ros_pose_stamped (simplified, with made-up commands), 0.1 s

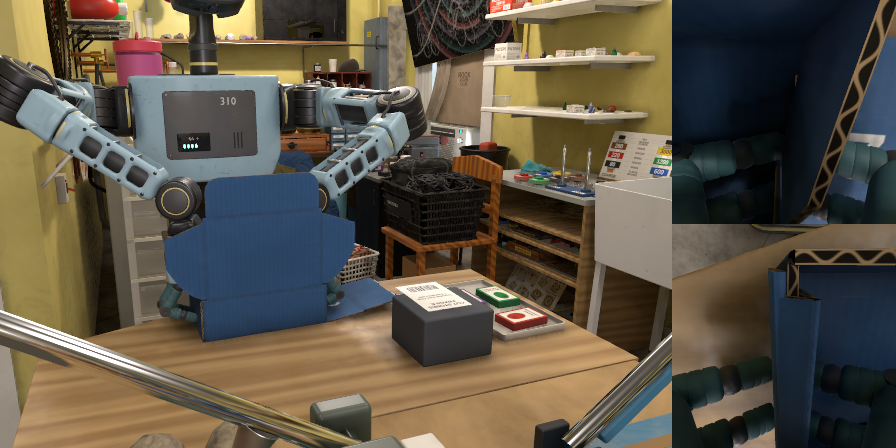R 441 -89 887, 7 9 -99, -2 100 9, 4, tips 19 -12 106, 19 8 105, -19 8 104, -19 -12 106. L 441 107 871, 1 2 -100, -3 100 2, 0, tips 18 7 105, 19 -5 105, -19 -5 105, -19 7 106. Base. Camera 1385 -194 1290, -91 34 -24, 35 94 -1
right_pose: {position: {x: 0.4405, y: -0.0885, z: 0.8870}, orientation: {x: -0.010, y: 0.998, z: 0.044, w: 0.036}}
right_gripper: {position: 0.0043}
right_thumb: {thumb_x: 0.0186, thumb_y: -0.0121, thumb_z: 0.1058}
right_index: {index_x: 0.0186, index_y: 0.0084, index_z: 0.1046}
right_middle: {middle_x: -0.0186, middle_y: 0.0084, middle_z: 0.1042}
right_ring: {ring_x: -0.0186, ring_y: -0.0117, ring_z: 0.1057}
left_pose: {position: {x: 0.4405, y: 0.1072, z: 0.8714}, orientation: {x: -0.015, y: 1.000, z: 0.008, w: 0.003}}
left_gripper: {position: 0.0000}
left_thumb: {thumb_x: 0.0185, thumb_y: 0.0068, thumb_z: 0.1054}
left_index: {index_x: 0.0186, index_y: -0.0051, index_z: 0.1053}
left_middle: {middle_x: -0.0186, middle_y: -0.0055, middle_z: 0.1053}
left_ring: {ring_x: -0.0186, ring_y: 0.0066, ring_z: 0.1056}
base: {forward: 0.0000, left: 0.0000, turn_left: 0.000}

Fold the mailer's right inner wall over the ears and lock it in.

right_pose: {position: {x: 0.4415, y: -0.0885, z: 0.8844}, orientation: {x: -0.007, y: 0.999, z: 0.009, w: 0.037}}
right_gripper: {position: 0.0000}
right_thumb: {thumb_x: 0.0186, thumb_y: -0.0054, thumb_z: 0.1009}
right_index: {index_x: 0.0186, index_y: -0.0001, index_z: 0.0978}
right_middle: {middle_x: -0.0186, middle_y: -0.0006, middle_z: 0.0982}
right_ring: {ring_x: -0.0186, ring_y: 0.0010, ring_z: 0.0958}
left_pose: {position: {x: 0.4394, y: 0.1065, z: 0.8611}, orientation: {x: -0.015, y: 1.000, z: 0.008, w: 0.002}}
left_thumb: {thumb_x: 0.0187, thumb_y: -0.0054, thumb_z: 0.0957}
left_index: {index_x: 0.0186, index_y: 0.0124, index_z: 0.0889}
left_middle: {middle_x: -0.0186, middle_y: 0.0123, middle_z: 0.0889}
left_ring: {ring_x: -0.0186, ring_y: -0.0122, ring_z: 0.0881}
